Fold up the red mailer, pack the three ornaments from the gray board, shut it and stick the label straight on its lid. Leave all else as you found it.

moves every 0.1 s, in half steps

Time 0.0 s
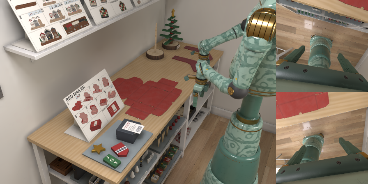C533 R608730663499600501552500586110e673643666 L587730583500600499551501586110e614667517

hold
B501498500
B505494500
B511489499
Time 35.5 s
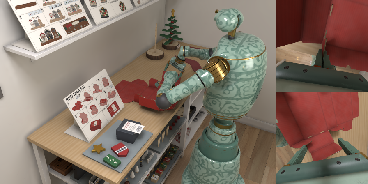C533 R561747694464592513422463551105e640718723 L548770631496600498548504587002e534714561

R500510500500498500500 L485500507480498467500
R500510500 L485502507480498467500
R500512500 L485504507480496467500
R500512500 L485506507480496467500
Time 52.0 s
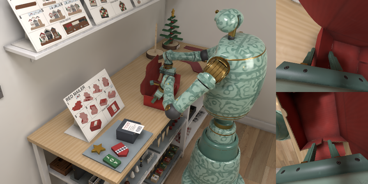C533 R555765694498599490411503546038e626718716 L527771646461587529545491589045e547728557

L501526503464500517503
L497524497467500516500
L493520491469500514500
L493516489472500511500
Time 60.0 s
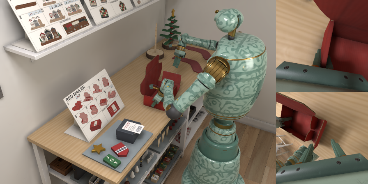C533 R572744723470590468489530595058e659708735 L525779642460589521546500589009e549730559

R504518518480528497500
R500526511476524496503
R494532504472522496500
R491538501469522497500
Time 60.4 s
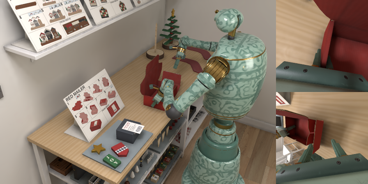C533 R572750725466583457507548587061e661710733 L525779642460589521546500589009e549730559

R490540498470522495500
R490540498470520495500
R490538498470520495500
R490538498470520495500
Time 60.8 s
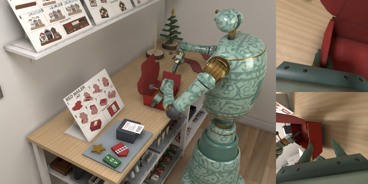C533 R570759725461573444521566572061e659715730 L525779642460589521546500589009e549730559

R489538500470520495500
R489534500474520497500
R494522500484514498500
R497510501492506499500
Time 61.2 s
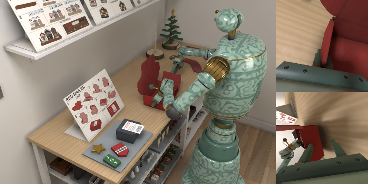C533 R568764725455564438530576557061e657718727 L525779642460589521546500589009e549730559

hold
hold
hold
R490520481497500503500
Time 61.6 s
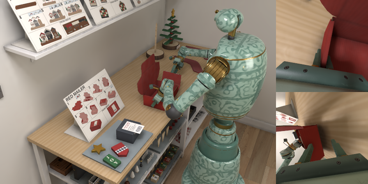C533 R568765725455563437530577556061e657719727 L525779642460589521546500589009e549729559

R478536460490500505500 L499512502502498505500
R470532442487500506500
R468514437489500507500
R469500438490500505500
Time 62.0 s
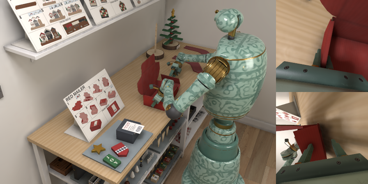C533 R562770713452555432526583549061e653724721 L525779642460589521546500589009e549730559

R472490447490500505490
R481480463481500510500
R486472474474500514496
R487472472481504510500
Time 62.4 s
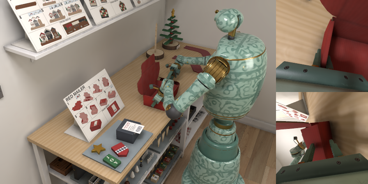C533 R558765705448541425520591537049e651727718 L525779642460589521546500589009e549730559

R483476466495508507500
R481484465508510503500
R482492468515512499495
R485498471523514496500
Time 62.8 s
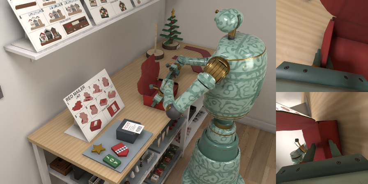C533 R554763698442546433522588542044e655729716 L525779642460589521546500589009e549730559

R488502474527514495500e518504496
R491504484527510495500
R495506492525508494500
R495506496525508494500
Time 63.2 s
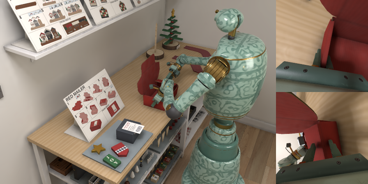C533 R552763695440561449529577557044e657729716 L525779642460589520546500589009e549729559

R498508495526508492497
R498508495531508492500
R498510495533506491497
R496512494536506490500
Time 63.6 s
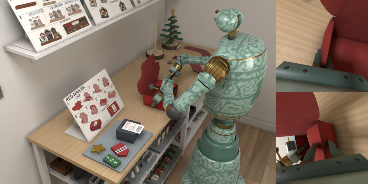C533 R552764694441574468537560571041e657728717 L525779642460589520546500589009e549729559

R496512494536504490500
R496516494536504490500
R495520496536504490500
R495522496538504490500
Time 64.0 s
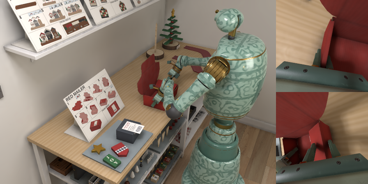C533 R552766694446584493544535583041e652729715 L525779642460589520546500589009e549729559

R495522496536502490503
R497526497535500487500
R496528499533500484500
R499526497535500481500
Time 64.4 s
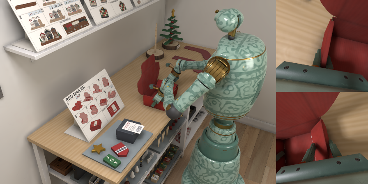C533 R551771693454587515546509588045e645732710 L525779642460589520546500589009e549729559

R500526500535500481504
R501524504532500482500
R505520510530500483497
R506514513524500485500
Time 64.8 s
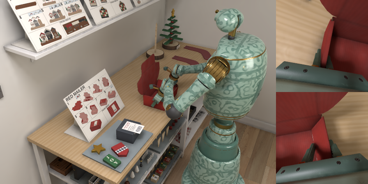C533 R552774694465587536546483587047e637733703 L525779642460589520546500589009e549729559

R505512510517500489493
R505506510503500497500
R504504506493500502490 L499512502
R504502508485500505490
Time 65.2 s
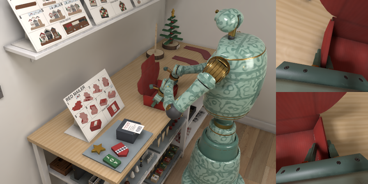C533 R553774695465587536546483587034e637733703 L525779642460589520546500589009e549729559

R502504505480500508490
R502502505479502510490
R502500505481502510490
R502500507489500507490
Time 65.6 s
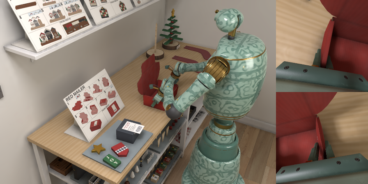C533 R553774696458588522547500589019e643733708 L525779642460589521546500589009e549729559

R502502507497500501500
R502502507501500498494
R501502504501500498491
R501502504501500498492
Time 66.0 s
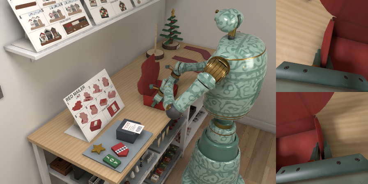C533 R553774696458588522546500589012e644732709 L525779642460589520546500589009e549729559

R499502502501500498494
R500502500501500498494
R498500499500500500495
R499500497500500500495
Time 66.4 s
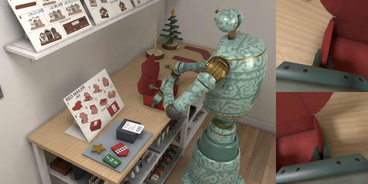C533 R553774697458588522547500589008e644732709 L525779642460589520546500589009e549729559

hold
hold
R499502497500500500509
R499510497
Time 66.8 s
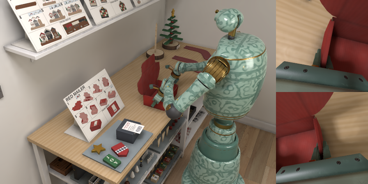C533 R553774697458588522547500589008e644732709 L525779642460589520546500589009e549729559

R499520497
R499530497
R499536497500500500509
R499530497
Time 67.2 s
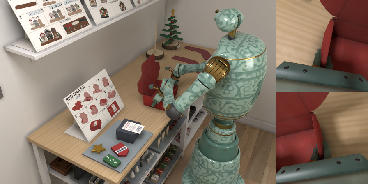C533 R553778697458588522547500588011e644733708 L525779642460589520546500589009e549729559

R499526497
R499528497
R498528499
R498530499499500502509
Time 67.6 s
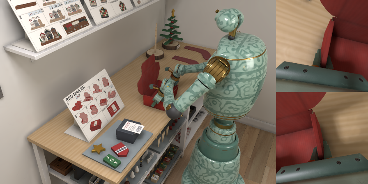C533 R553779696460589522547500588011e644733707 L525779642460589520546500589009e549729559

R498530499
hold
R497528501
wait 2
R497522501503500503490
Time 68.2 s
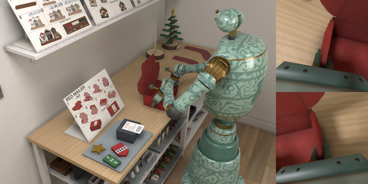C533 R553779696460589521547500588011e644733707 L525779642460589520546500589009e549729559

R497514501
R496508501
R496502499
hold
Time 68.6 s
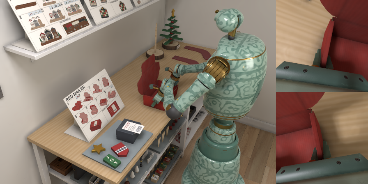C533 R554779697461589521547500588009e644733707 L525779642460589520546500589009e549730559

hold
hold
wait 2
R496502499502498505509
hold
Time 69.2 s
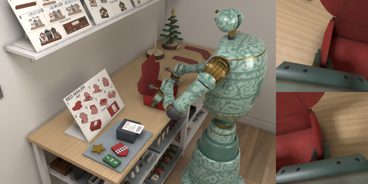C533 R554779697460589522547500588009e644733707 L525779642460589520546500589009e549729559

hold
R496506499
R496510499
R496516499
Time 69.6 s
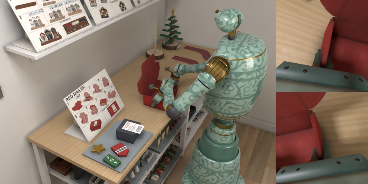C533 R553779697460589522547499588009e644733707 L525779642460589520546500589009e549729559

R496520499
R498526499
R498528499
R498530499
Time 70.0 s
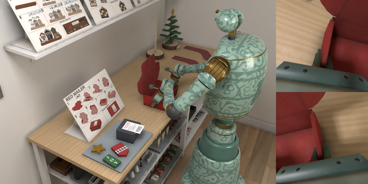C533 R553779697460589522547500589009e644733707 L525779642460589520546500589009e549729559

R496528499501500504500
hold
hold
hold
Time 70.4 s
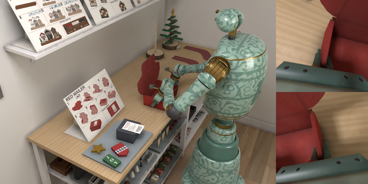C533 R553779697460589521547500588009e644733707 L525779642460589520546500589009e549729559

hold
R496516499501500504504 L499508502
R496506499 L499504502
R496502499
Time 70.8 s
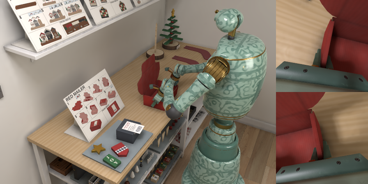C533 R553779697460589522547500588009e644734707 L525779642460589520546500589009e549730559

R496500499 L497502501
R496492501e499494508 L494492504503500503500
R492486505501500503500 L490484511
R485486518499504502500 L478486526502504501500e484486522
